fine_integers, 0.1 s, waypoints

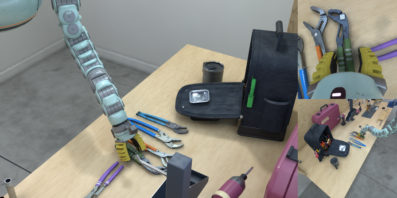R 417 -399 22, 29 -43 -85, -84 -55 -1, 50. Camera 241 -1418 989, 18 80 -58, 98 -22 0
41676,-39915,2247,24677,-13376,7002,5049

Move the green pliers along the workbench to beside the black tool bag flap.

41354,-40004,1564,24633,-13304,6827,1087
